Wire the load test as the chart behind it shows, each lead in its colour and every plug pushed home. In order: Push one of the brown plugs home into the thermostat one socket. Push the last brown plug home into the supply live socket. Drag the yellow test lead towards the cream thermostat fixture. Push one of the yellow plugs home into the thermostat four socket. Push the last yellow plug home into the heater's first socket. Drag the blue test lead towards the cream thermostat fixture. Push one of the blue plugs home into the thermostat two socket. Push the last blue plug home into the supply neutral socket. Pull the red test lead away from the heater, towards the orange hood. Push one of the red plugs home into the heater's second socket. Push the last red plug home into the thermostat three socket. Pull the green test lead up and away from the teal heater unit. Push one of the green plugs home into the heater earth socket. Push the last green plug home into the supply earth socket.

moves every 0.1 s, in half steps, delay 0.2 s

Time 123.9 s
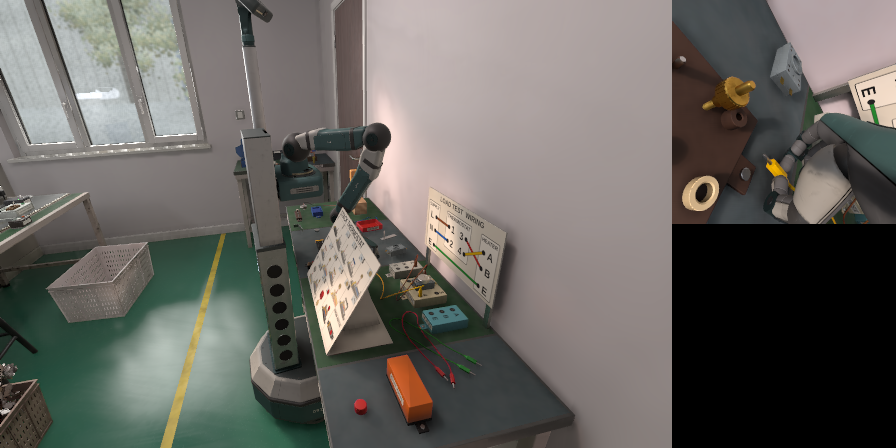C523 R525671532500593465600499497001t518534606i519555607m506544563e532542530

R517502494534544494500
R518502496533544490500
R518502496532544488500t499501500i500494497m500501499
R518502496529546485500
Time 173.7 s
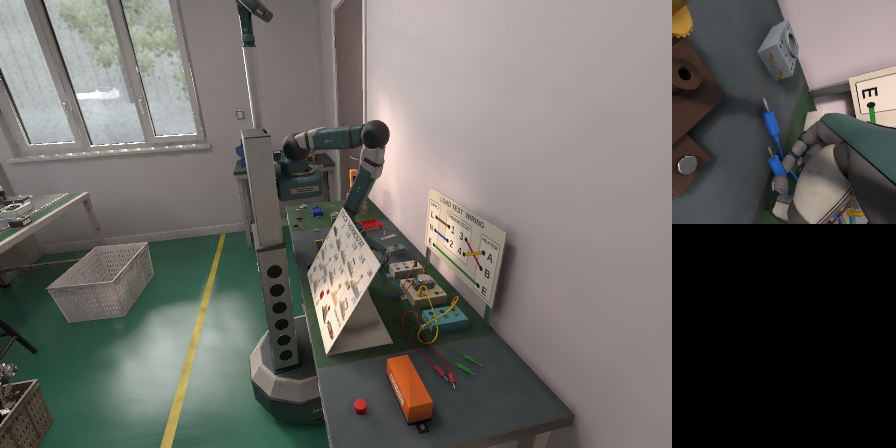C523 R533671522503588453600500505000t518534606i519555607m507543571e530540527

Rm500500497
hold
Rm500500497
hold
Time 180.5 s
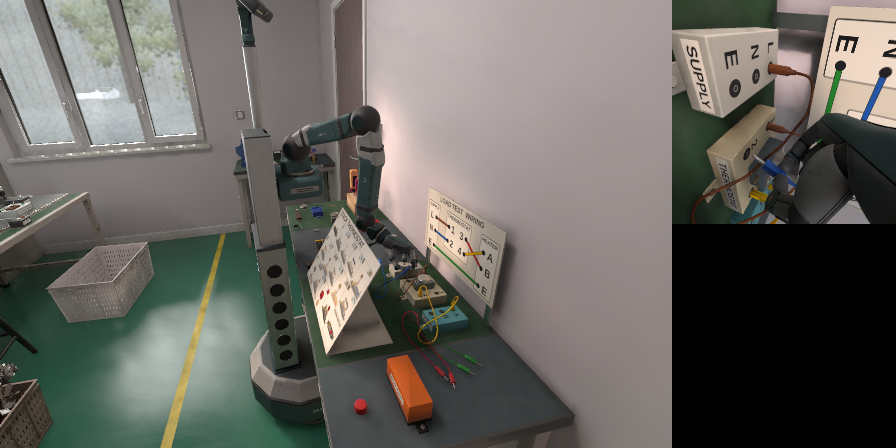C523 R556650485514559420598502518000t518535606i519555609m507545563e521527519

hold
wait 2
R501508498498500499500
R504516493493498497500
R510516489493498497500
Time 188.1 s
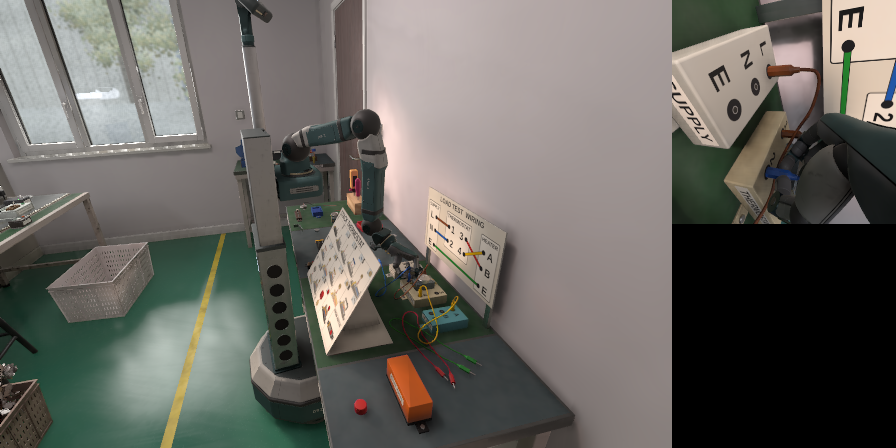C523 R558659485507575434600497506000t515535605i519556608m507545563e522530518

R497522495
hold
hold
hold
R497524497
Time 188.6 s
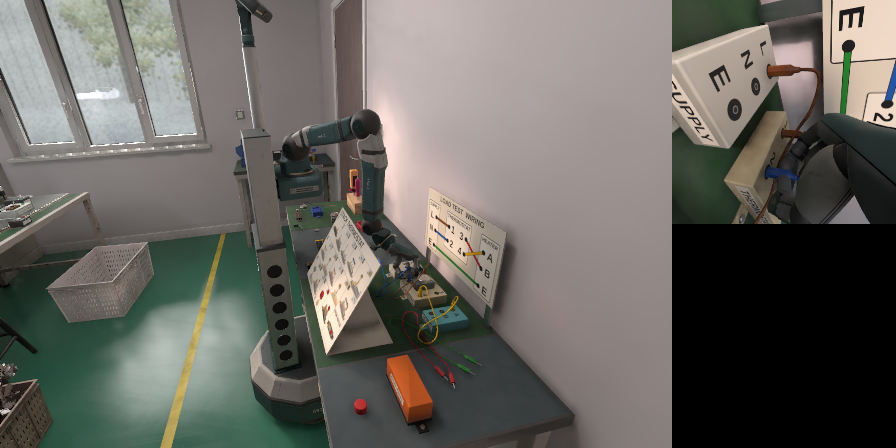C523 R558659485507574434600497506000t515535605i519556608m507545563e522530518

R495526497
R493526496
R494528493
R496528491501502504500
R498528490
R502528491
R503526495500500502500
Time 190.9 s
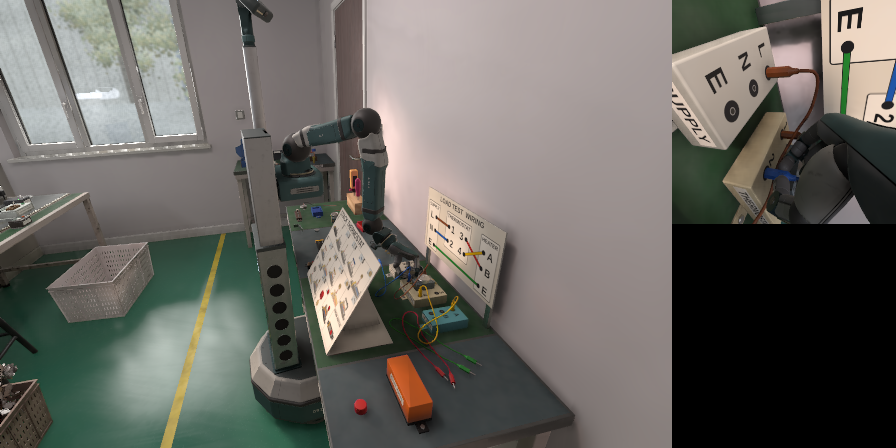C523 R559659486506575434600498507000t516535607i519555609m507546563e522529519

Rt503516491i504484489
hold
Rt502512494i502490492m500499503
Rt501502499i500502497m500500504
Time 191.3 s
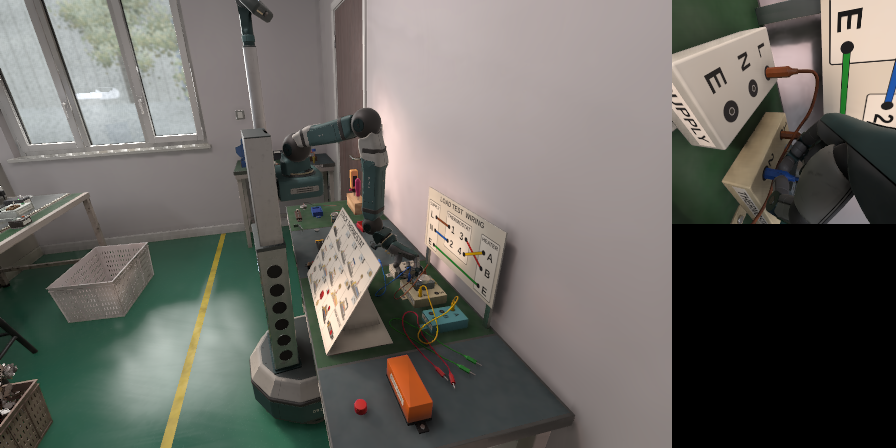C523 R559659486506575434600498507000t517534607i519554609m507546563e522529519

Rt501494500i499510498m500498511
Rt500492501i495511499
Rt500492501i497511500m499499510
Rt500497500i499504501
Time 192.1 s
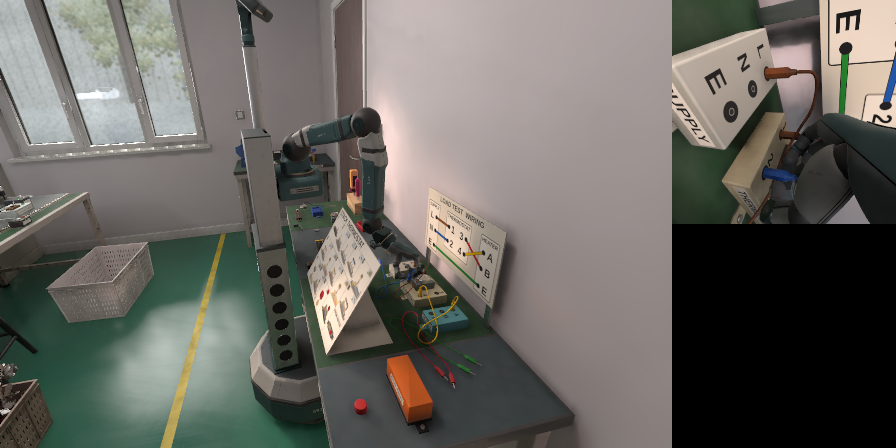C523 R558658486506575434600498507012t517527607i517567608m506543575e522529519

hold
R502482500m500502502
R501460504500500502500m500501501
R499440506503498503500m500501500
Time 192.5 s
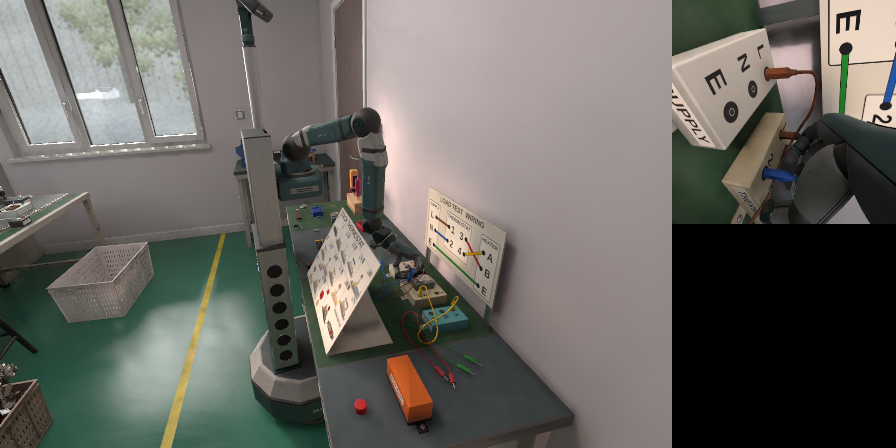C523 R558658486506575434600498507012t517527607i517566608m506543576e522529519

R497426513505498505500m500500499
R492420528507498504500m500500498
R485422549511500502500m500499498
R475434578516500498500
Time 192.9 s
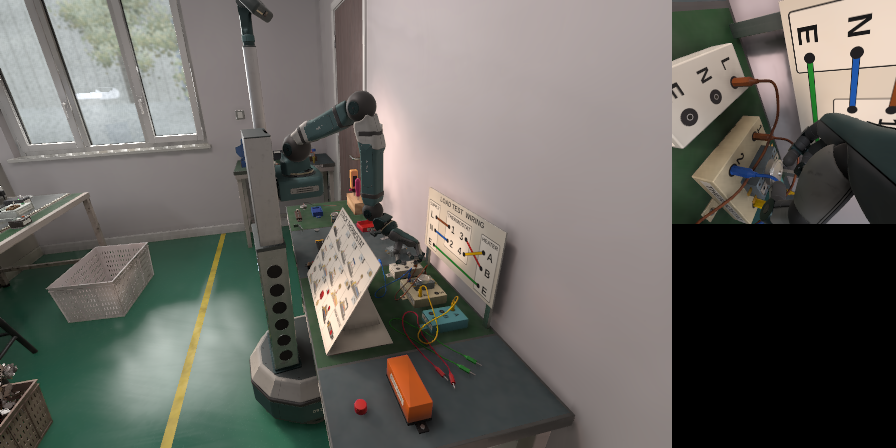C523 R558644488505577436600500508013t517528607i517566608m506545576e518516523

R464448601520500497500
R461458614522500499500
R460460618525498502500
R461462616532498521500
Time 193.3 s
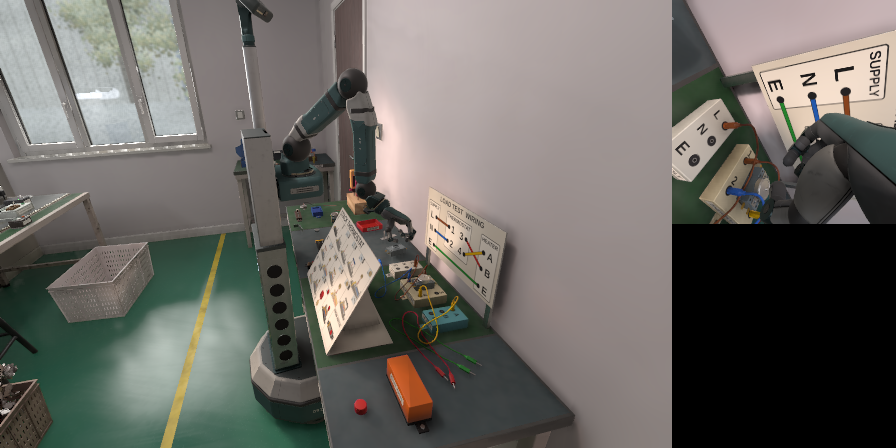C523 R552631507506584446600498508012t517528607i517566608m506544575e512499533

R463464615538498540500
R464462617536496547500
R463460622531494544500
R463460624524494540500
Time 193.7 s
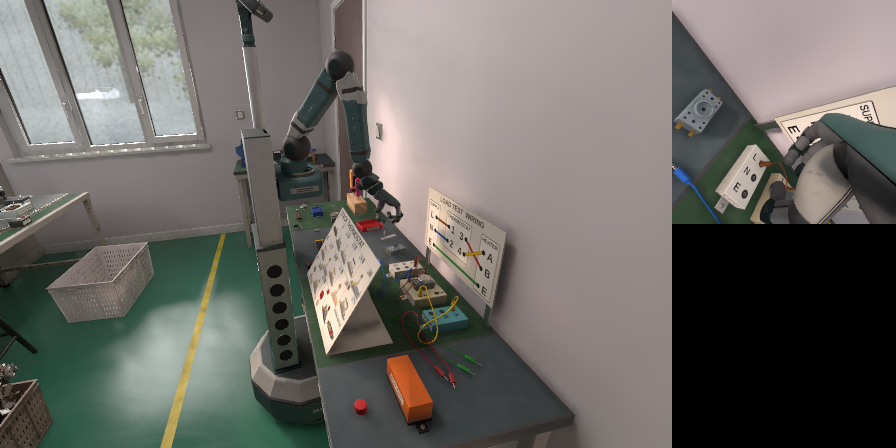C523 R544624528494593464599511510012t517528607i517566608m506544575e502485548

R462460626518492535500
R462460628514488532500
R461460630508484527500
R459458631505482521500
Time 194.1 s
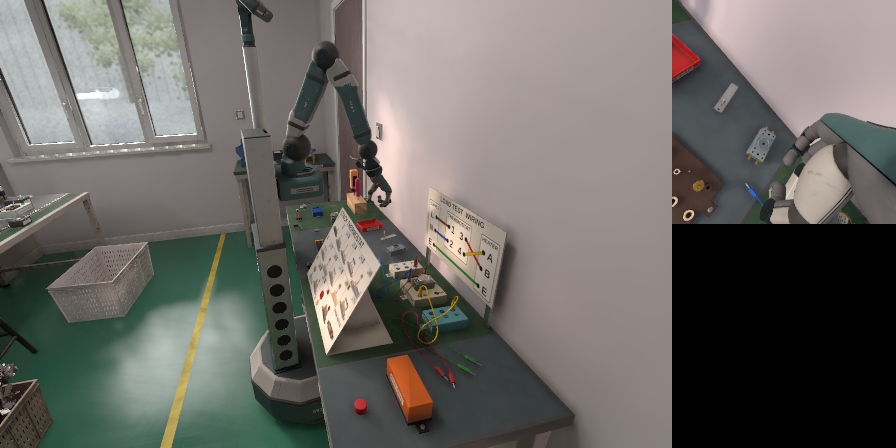C523 R534615557466592480590538521012t517528607i517566608m506544574e490476562

R457458631504480516500
R456460629502476510500
R456462627503474503500
R455460625505474497500
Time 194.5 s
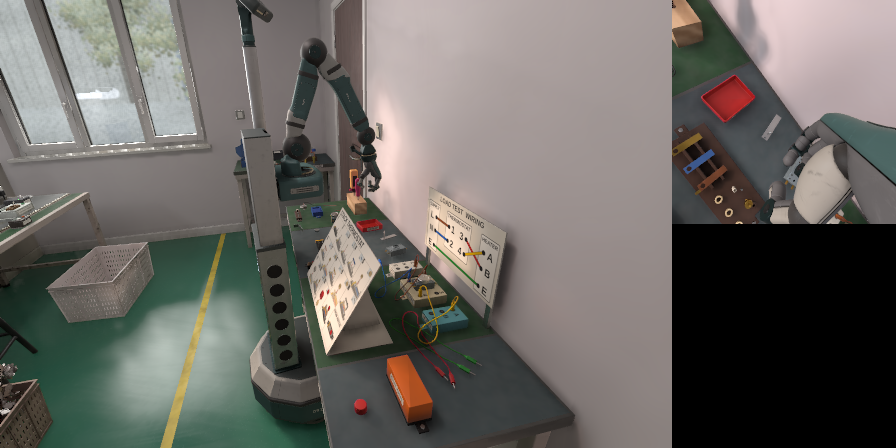C523 R525606583457587477580549535012t517528607i517566608m506544574e479472571

R453460626508474492500
R450458631513474487500
R449458633519474483500
R445456636526476482500
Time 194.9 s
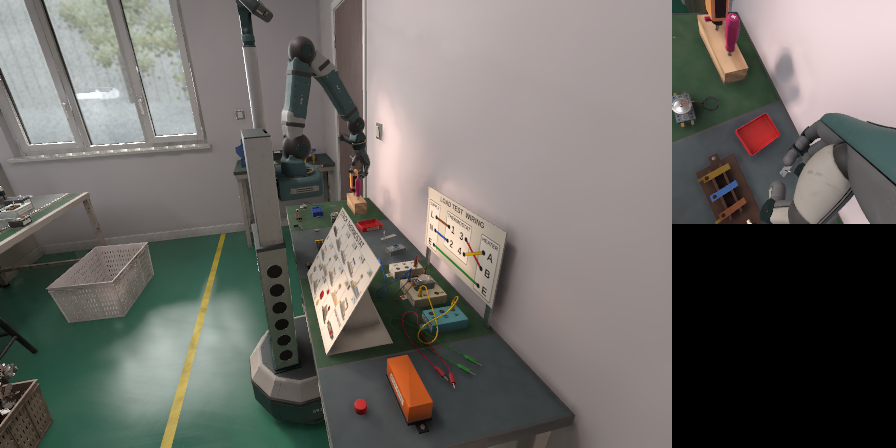C523 R517598605463589473574545550012t517528607i517566608m506544574e468470574

R443456636530478481500
R443456636534482486500
R443456634531484491500
R449460625518488500500
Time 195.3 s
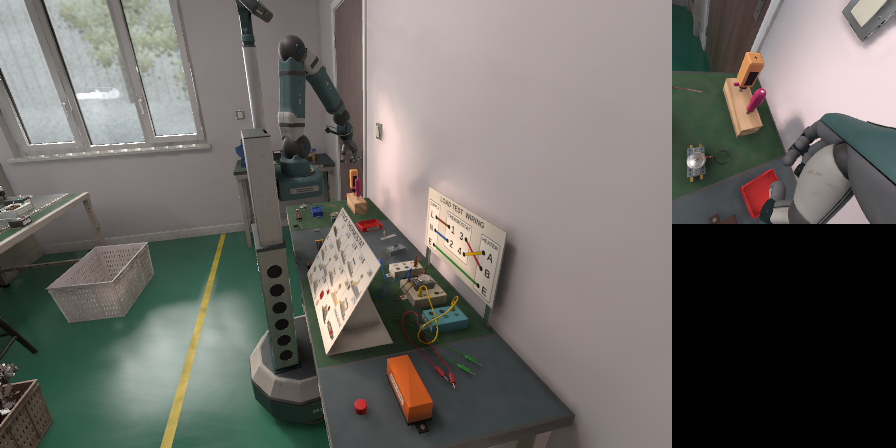C523 R507588635482597485567523571012t517528607i517566608m506544574e460469571

R454466609508492506500
R464474584502494508500
R474482557499496506500
R484490530
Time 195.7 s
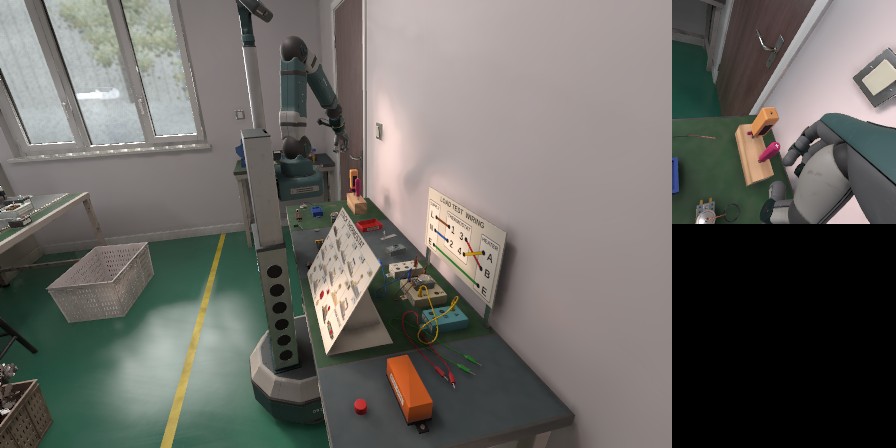C523 R498580659482598494561516578012t517528607i517566608m506544574e461470575

hold
hold
hold
hold
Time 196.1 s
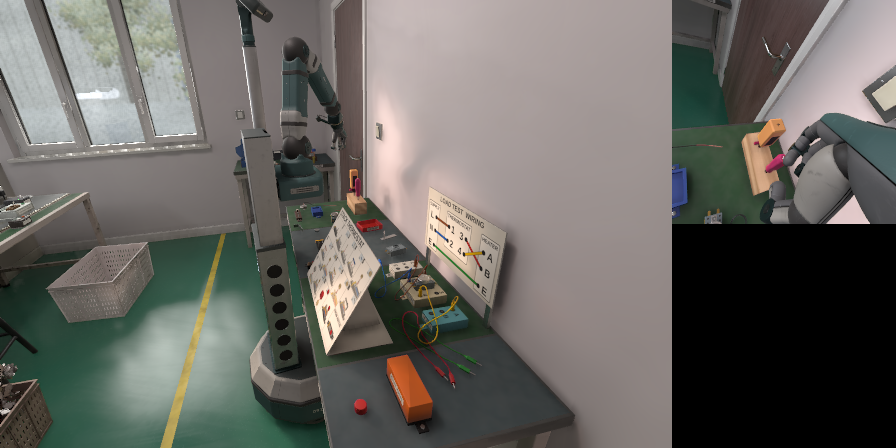C523 R496578664480598494559517579012t517528607i517566608m506544574e462470578

hold
B498500498
B494500491
B487500480
B479501469
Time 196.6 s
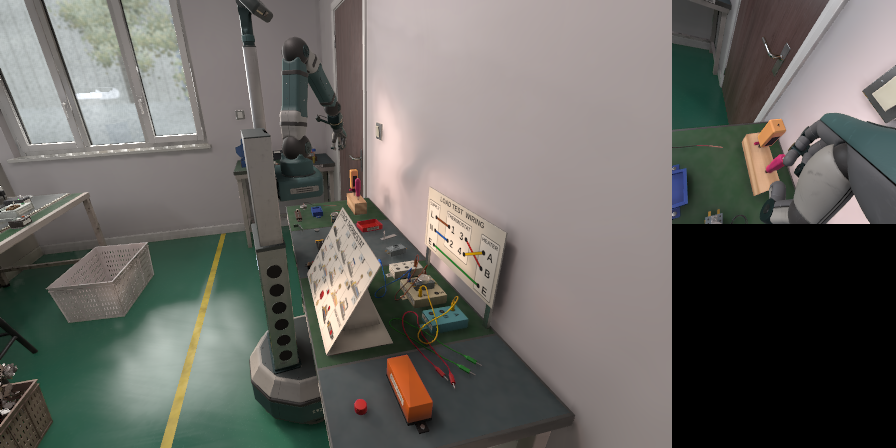C523 R496579664480598494560517578012t517528607i517566608m506544574e462470578

B471501459
B465501452
R500500498 B460502444
B456503435
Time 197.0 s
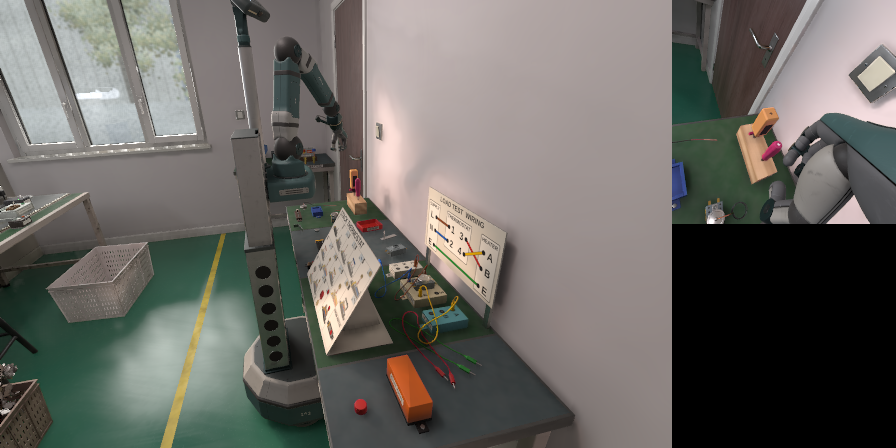C523 R496578656479598496567517572012t517528607i517566608m506544574e455470574

B451503430
B448504427
B445504422
B444504420
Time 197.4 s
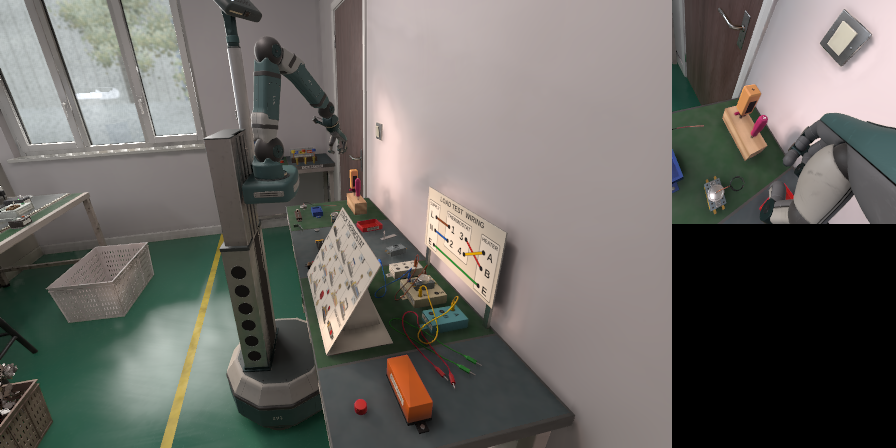C523 R495579641479598500579517560012t517528607i517566608m506544574e438470568

R502500500 B443504420
B444504420
B445504422
B447504426
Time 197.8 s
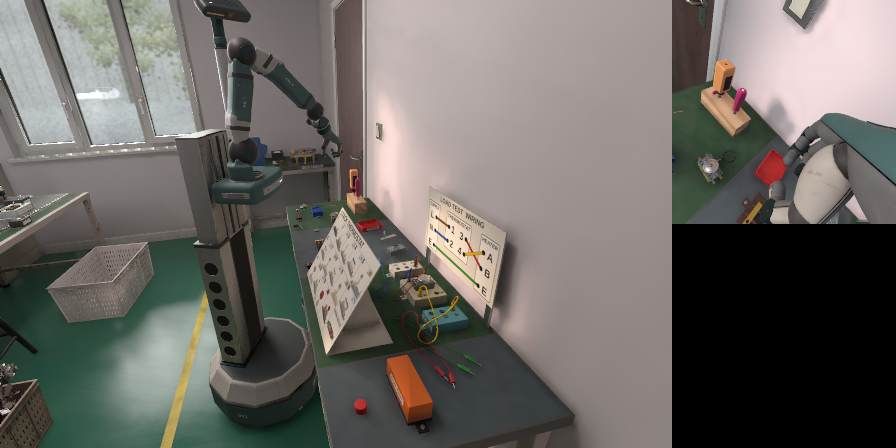C523 R487578619480598505592517536012t517528607i517566608m506544574e416470564

B451504430
B455503437
B460503445
B465502452
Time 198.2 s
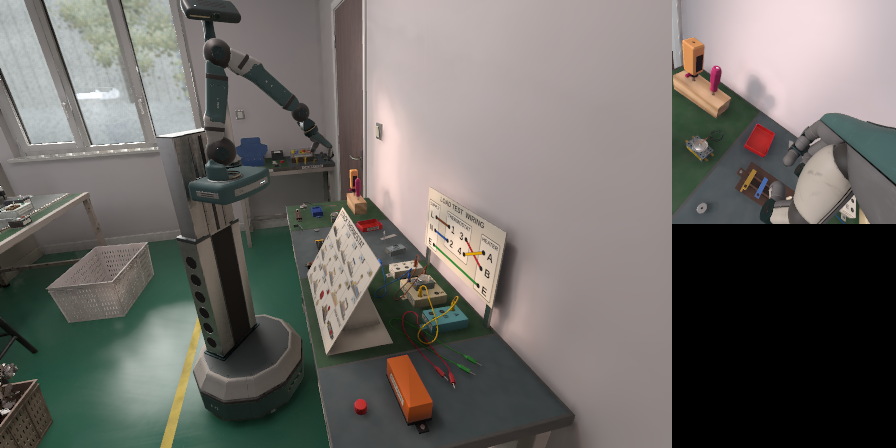C523 R476578604482598509597517515012t517528607i517566608m506544574e395470565

R500500500 B471502460
B478501470
R502500500 B485501480
B493501490
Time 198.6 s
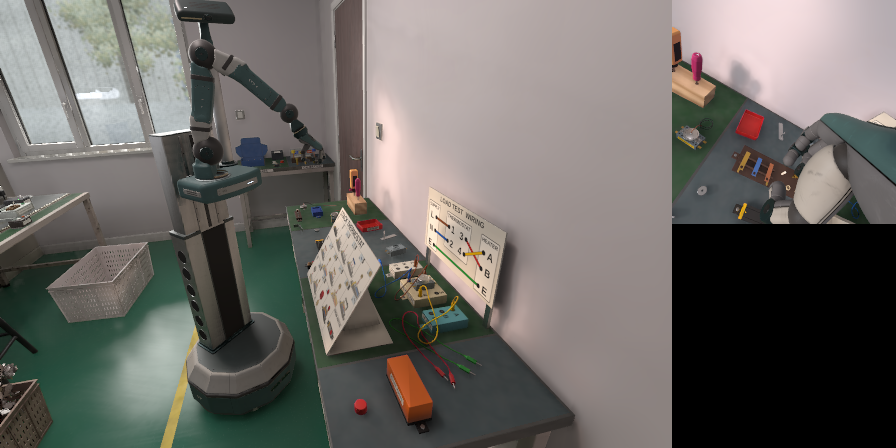C523 R468578595483598512599517501012t517528607i517566608m506544574e380470569

R502500501 B501501492
B511501485
B522500472
R503502495 B532500457
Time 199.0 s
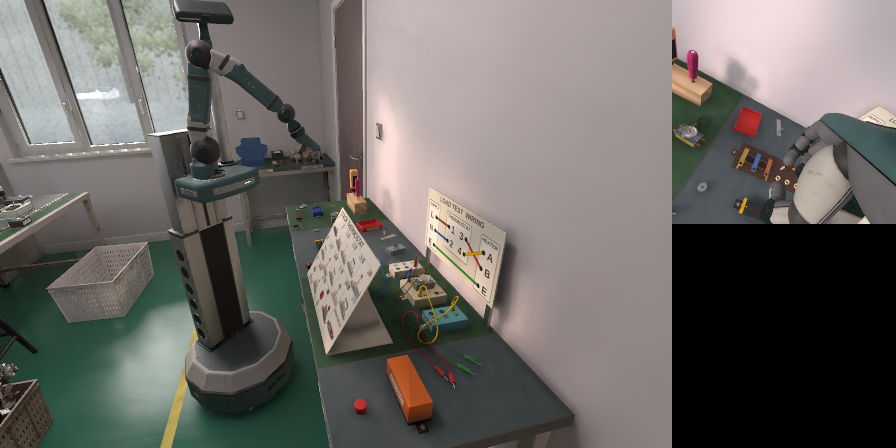C523 R466578594483598512599517499012t517528607i517566608m506544574e377470570

B540499445
R501500496 B548498435
B555496427
B560496422
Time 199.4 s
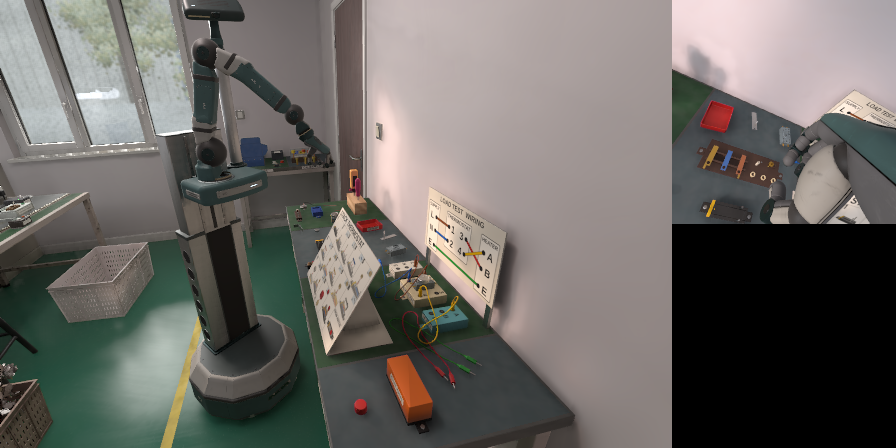C523 R479578571485598514598517487012t517528607i517566608m506544574e386470560

B564495420
R500500498 B565495418
B564494419
B562494423
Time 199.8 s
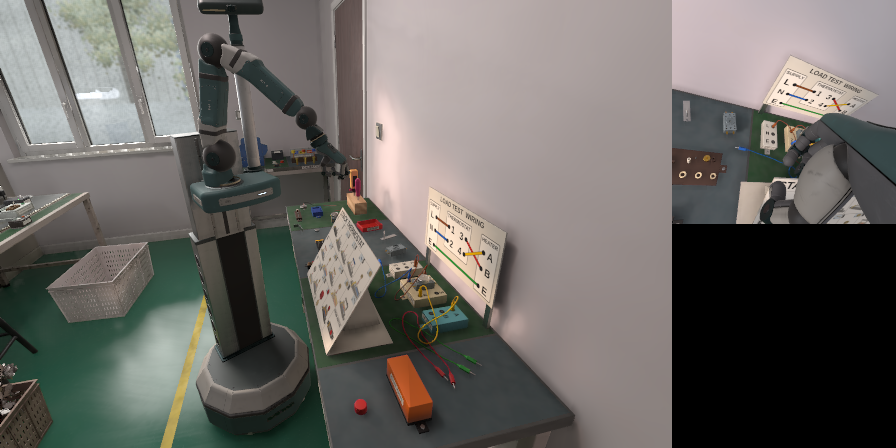C523 R495578526488598517592517466012t517528607i517566608m506544574e401470537

B558495430
B552496438
B545496447
B537497457
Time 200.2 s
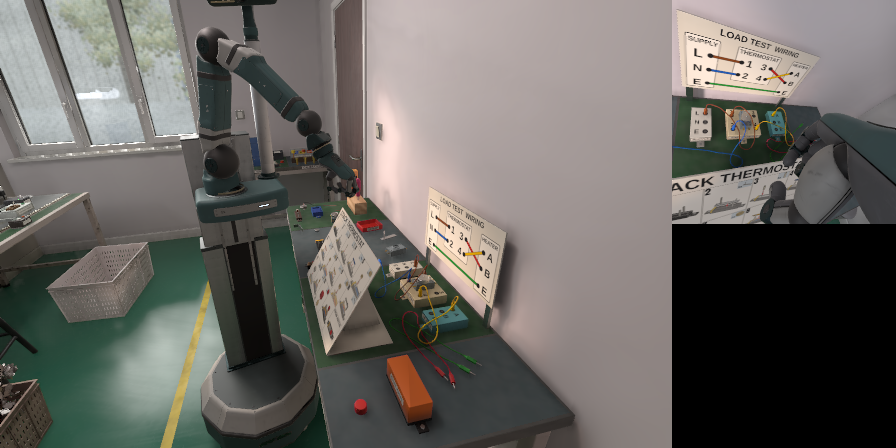C523 R500579483492598519584517448012t517528607i517566608m506544574e411470509

R499500502 B527498471
B516498484
R499498506 B506498494
hold
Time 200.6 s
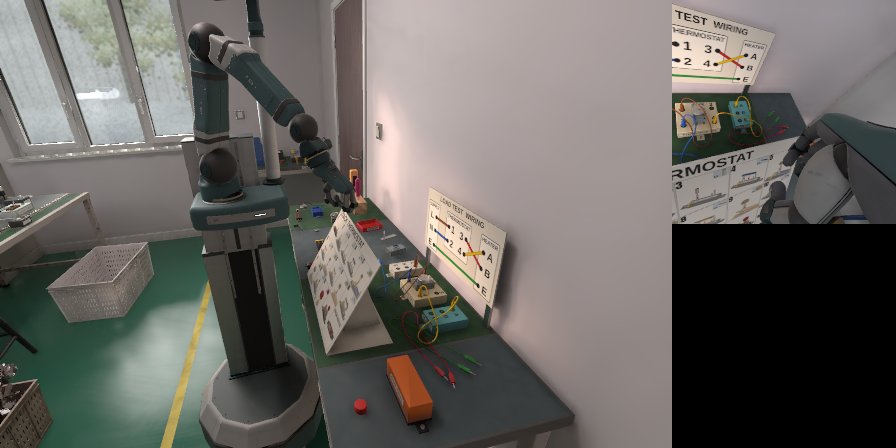C523 R498579452495598521576517437012t517528607i517566608m506544574e414470492

hold
hold
hold
hold
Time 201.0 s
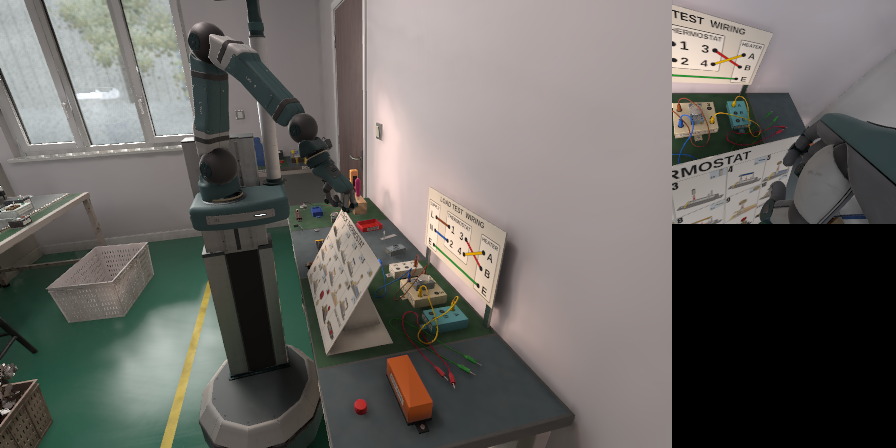C523 R498578452495598520575517437012t517528607i517566608m506544574e414470490

hold
B500500501
B502500505
B506500513
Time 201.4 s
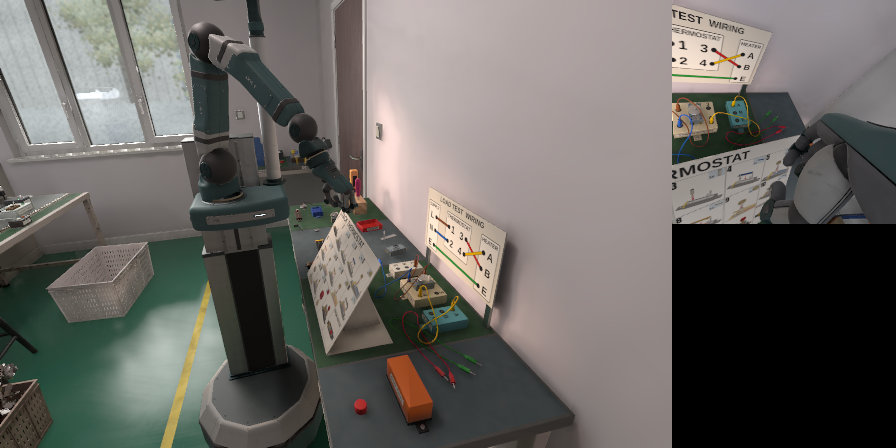C523 R498578452495598520575517436012t517528607i517566608m506544574e414470490

B510500523
B514500533
B518501541
R500500502 B521501550
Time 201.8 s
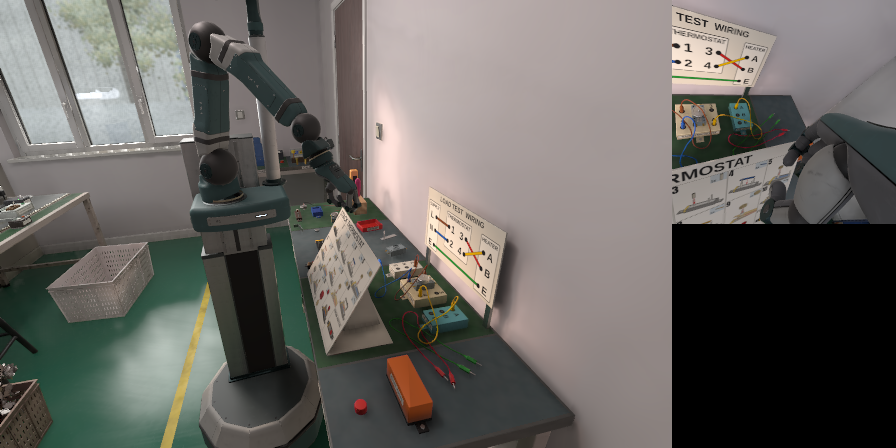C523 R501578453494598520578517439012t517528607i517566608m506544574e415470488

B524502558
B528502565
B531502571
R502500500 B533503576
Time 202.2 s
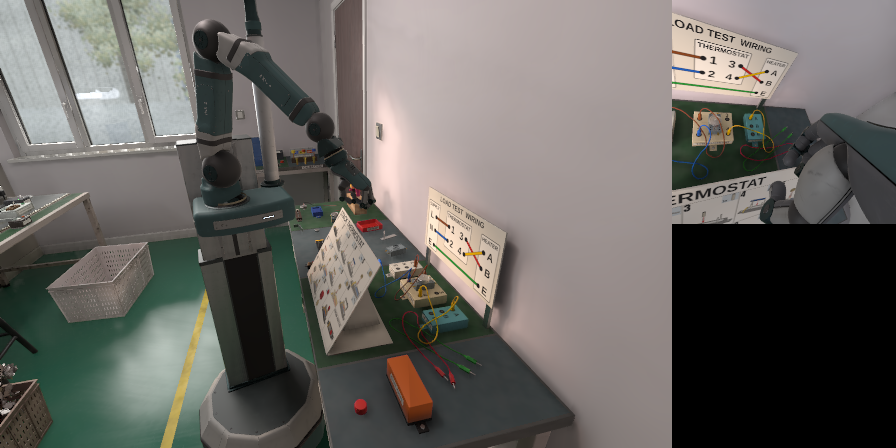C523 R511578459492598519585517451012t517528607i517566608m506544574e420470482

B535503581
B537504583
B538504586
B539504587
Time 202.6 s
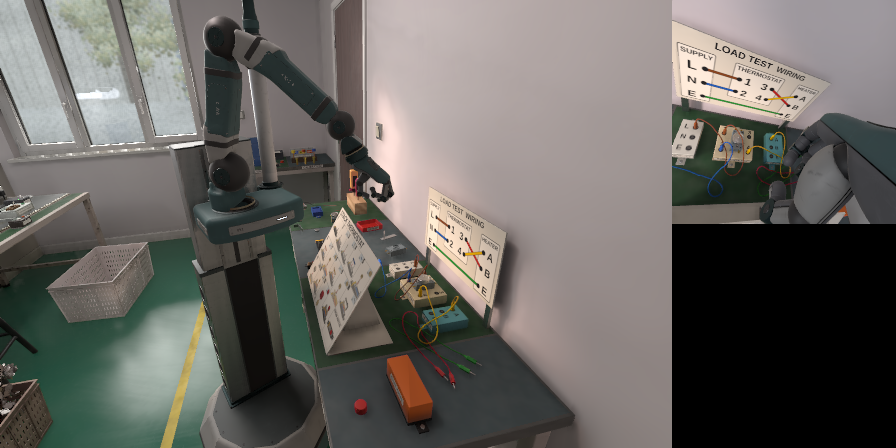C523 R524578470488598517594517470012t517528607i517566608m506544574e431470474

B540505586
B540505586
B539504583
B539504579
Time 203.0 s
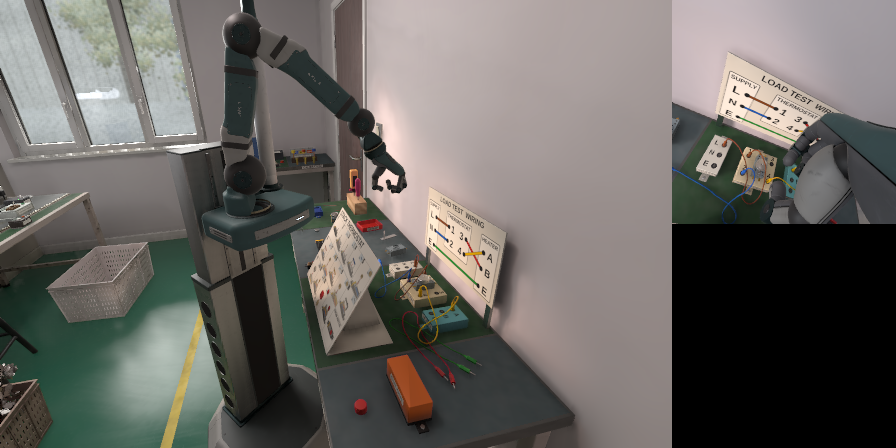C523 R537578488484598513598517495012t517528607i517566608m506544574e445470468

B538504578
B536504575
B534504570
B531503564
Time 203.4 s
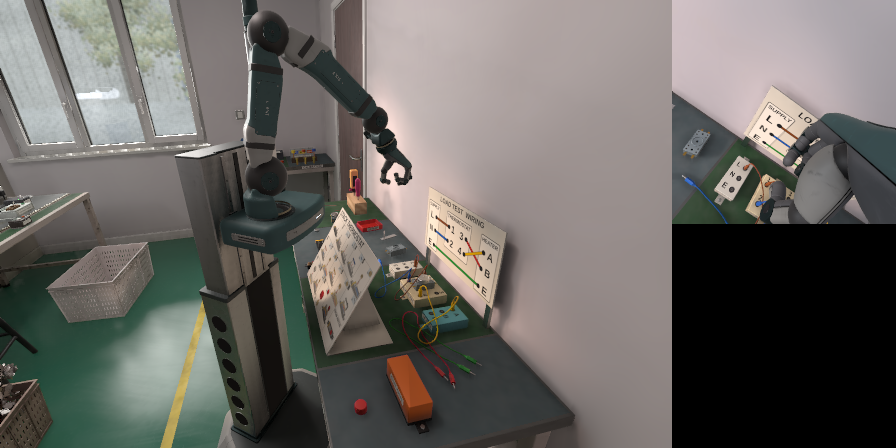C523 R544578507481598509597517519012t517528607i517566608m506544574e460470465

B529503558
B526503552
R500500500 B523503546
B519502538
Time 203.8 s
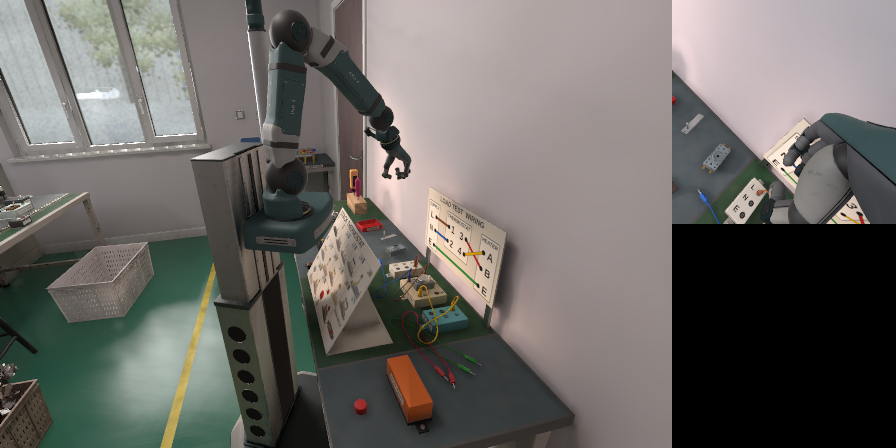C523 R547578523480598505591517538012t517528607i517566608m506544574e473470465

B515502531
B511502523
B508502517
R500500498 B504502509
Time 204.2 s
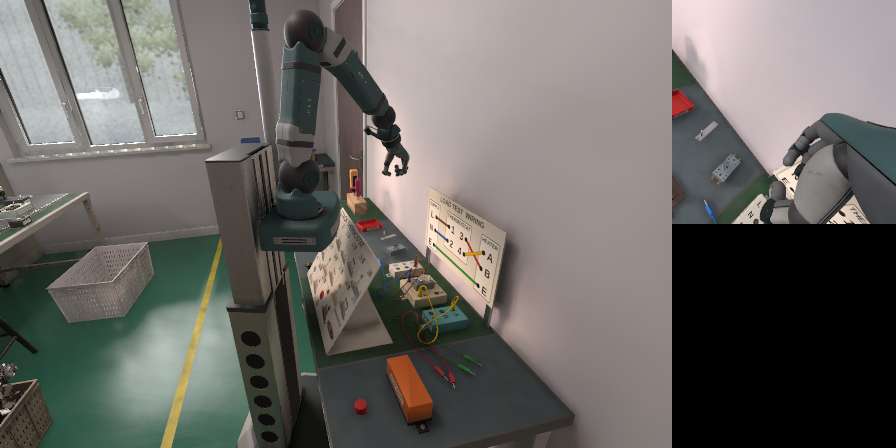C523 R547579532479598503586517548012t517528607i517566608m506544574e481470467

hold
hold
hold
hold
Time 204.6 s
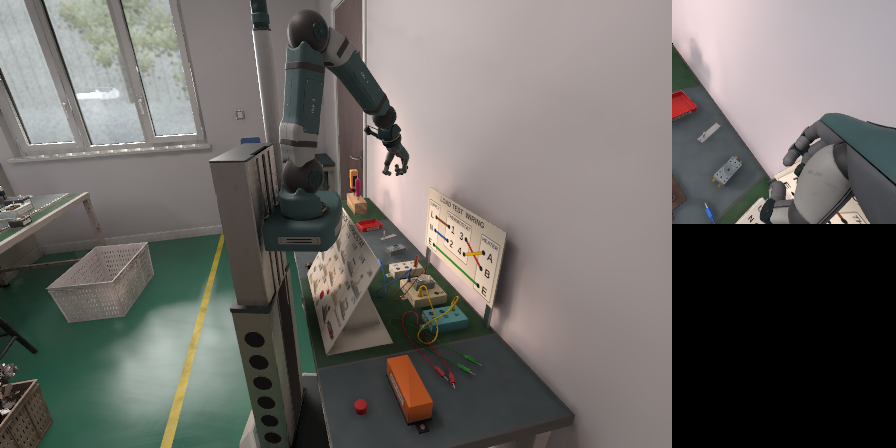C523 R548579533479598502585517549012t517528607i517566608m506544574e483470467

hold
hold
hold
hold
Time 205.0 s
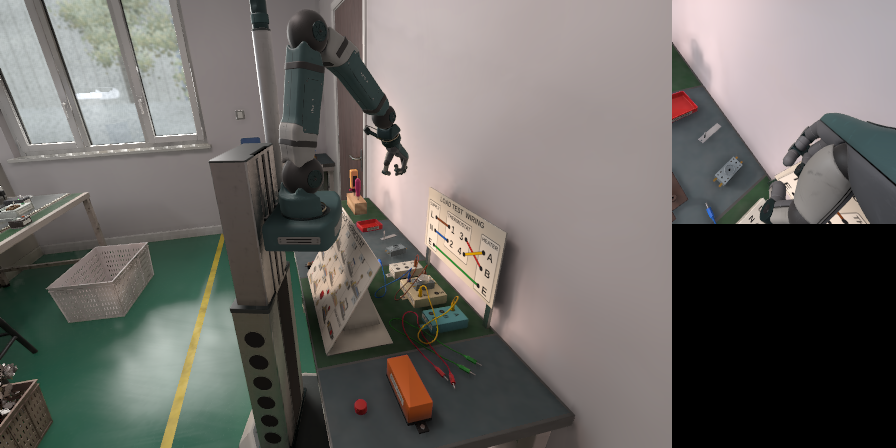C523 R547579534479598502585517550012t517528607i517566608m506544574e483470467

R499520496500502502500 B500500500
R497546495500506502500
R494578491503510503500
R493604487503512505500
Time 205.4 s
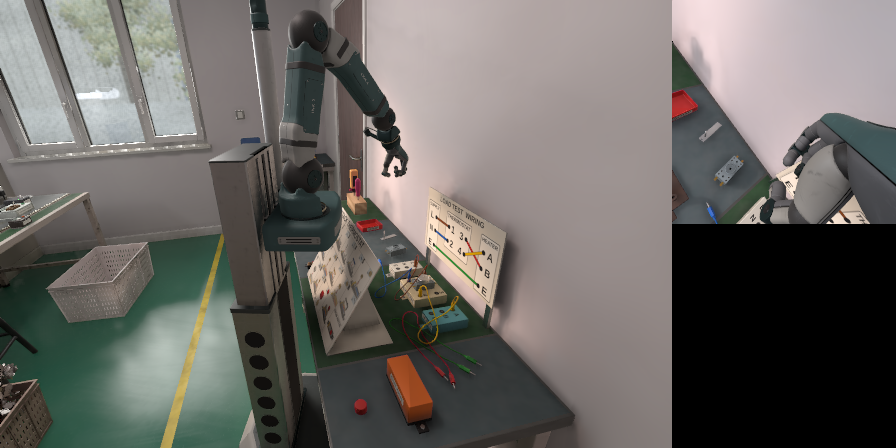C523 R547581533479598502586517549012t517528607i517566608m506544574e484470468

R490626484505514503500
R490638482507514503500
R489642480508514500500
R489642480510514498500
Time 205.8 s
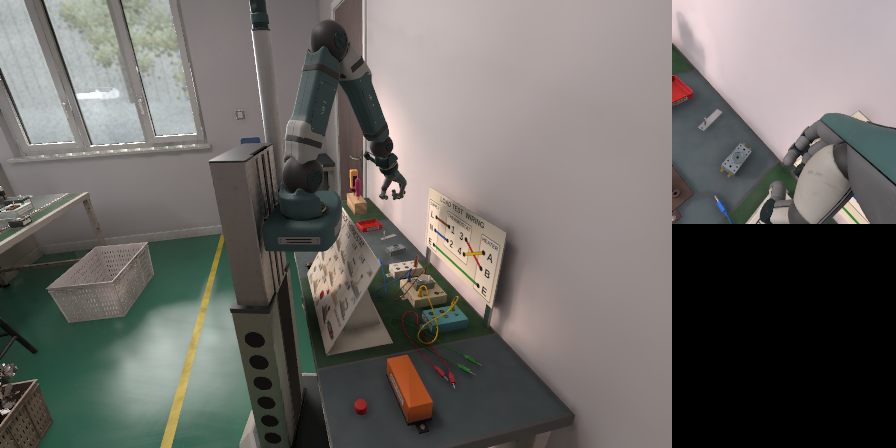C523 R545605531476597507589519541012t517528607i517566608m506544574e495474478

R489638480511512495500
R489632480513512493500
R492620483516510488500
R492602485517506486500
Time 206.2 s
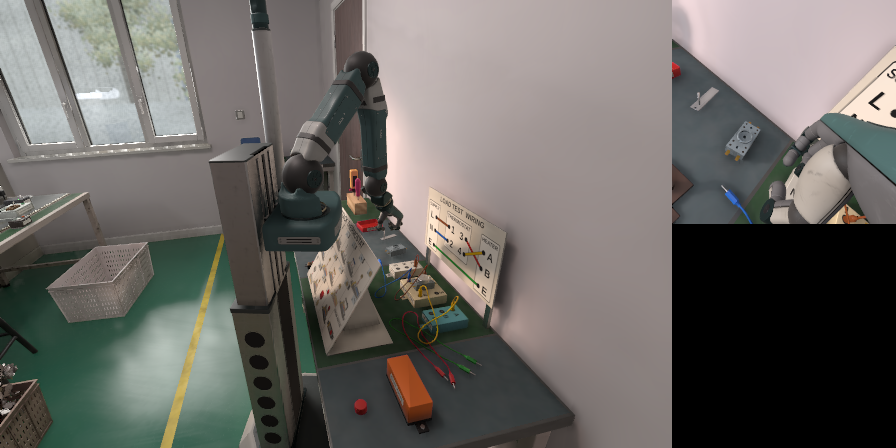C523 R543635528479596516593515534012t517528607i517566608m506544574e517490496

R493576487515504484500
R496552491511502487500
R499526496506502492500
R500508498
